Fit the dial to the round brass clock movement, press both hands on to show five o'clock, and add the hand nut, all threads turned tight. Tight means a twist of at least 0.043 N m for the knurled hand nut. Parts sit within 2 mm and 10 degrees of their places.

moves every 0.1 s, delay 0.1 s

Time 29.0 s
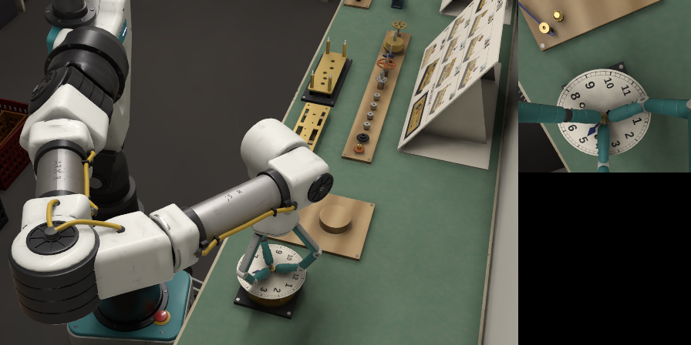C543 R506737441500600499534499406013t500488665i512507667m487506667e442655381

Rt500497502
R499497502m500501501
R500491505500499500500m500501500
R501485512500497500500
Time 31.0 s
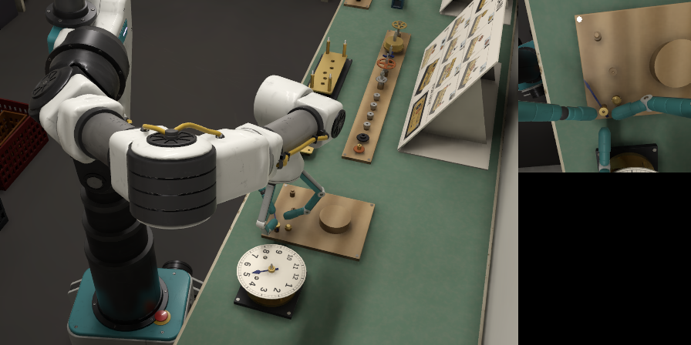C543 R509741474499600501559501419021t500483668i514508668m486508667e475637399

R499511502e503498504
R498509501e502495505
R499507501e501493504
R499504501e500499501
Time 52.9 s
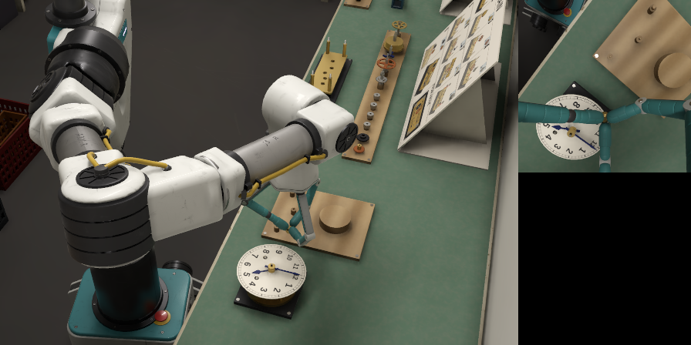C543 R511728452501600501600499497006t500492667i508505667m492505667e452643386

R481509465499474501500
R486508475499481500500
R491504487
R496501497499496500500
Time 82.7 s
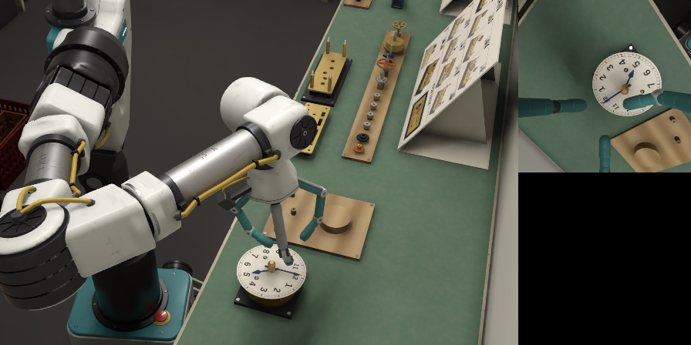C543 R514717438522597490491512599060t500464682i532518684m469518682e437648381

R527481490478470483500t500494506
R528483489476471484500t500495502
R530484489474473484500
R529485489472474485500
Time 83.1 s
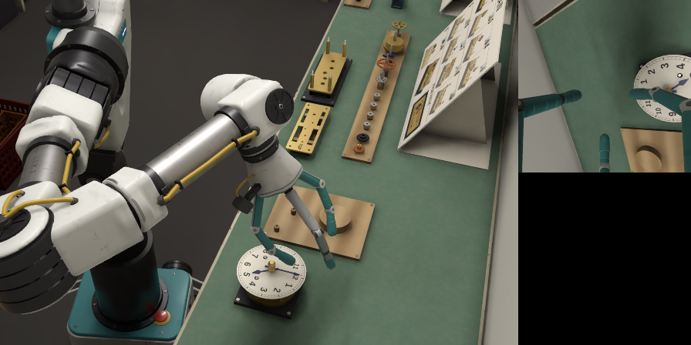C543 R525710433547586480461541583080t500455699i540523699m460523699e434649381

R529486489471475485500
R528487490471478487500
R519490494479485491500
R509494498489493495500
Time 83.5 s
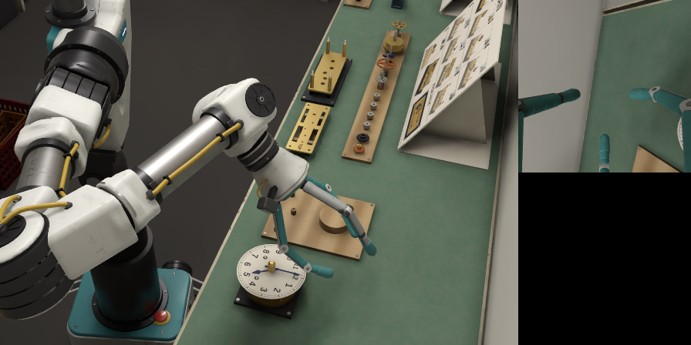C543 R537704428568567471450571549080t500454699i541523699m460523699e432652380

hold
hold
hold
hold
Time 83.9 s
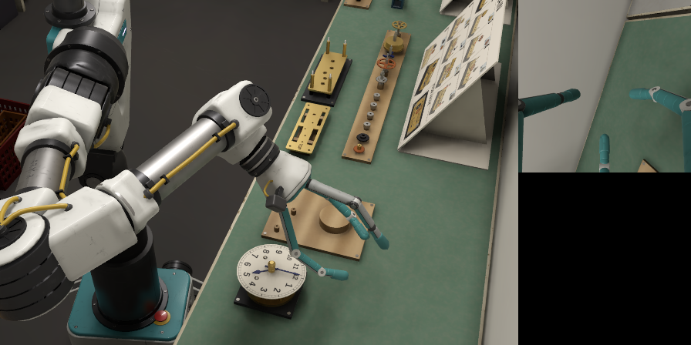C543 R540702427573562470450578538080t500454699i541523699m460523699e432652380

hold
hold
hold
hold
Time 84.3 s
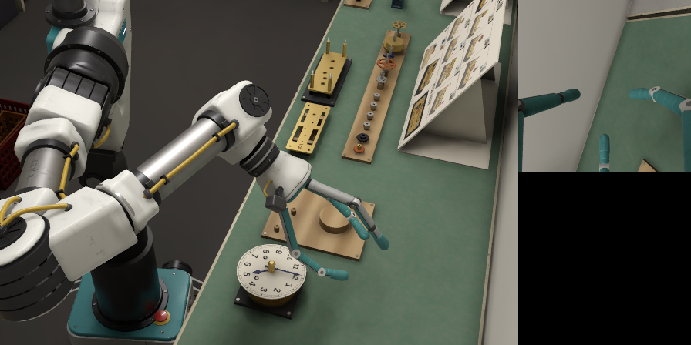C543 R540702427573562469450578538080t500454699i541523699m460523699e432652380

hold
hold
hold
hold
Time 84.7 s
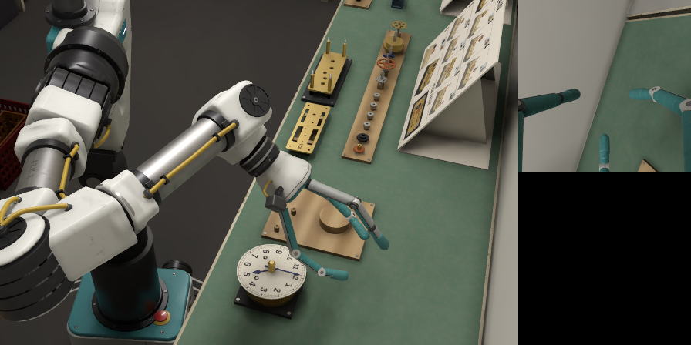C543 R540702427573562469450578538080t500454699i541523699m460523699e432652380

done
